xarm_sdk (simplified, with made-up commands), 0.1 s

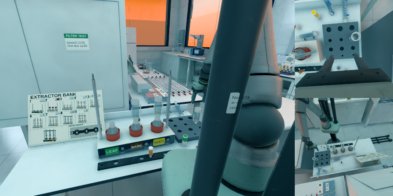R 530 -40 236, 21 6 -98, 27 -96 0, 66. Base. Camera -281 272 569, 93 0 -36, 0 -100 1
arm.set_servo_cartesian([530.4, -40.3, 235.9, -179.9, -12.8, 15.7])
arm.set_gripper_position(506)
base.move(0.0, 0.0, 0.0)

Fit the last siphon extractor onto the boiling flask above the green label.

arm.set_servo_cartesian([569.9, -72.2, 213.7, -179.9, -17.5, 24.7])
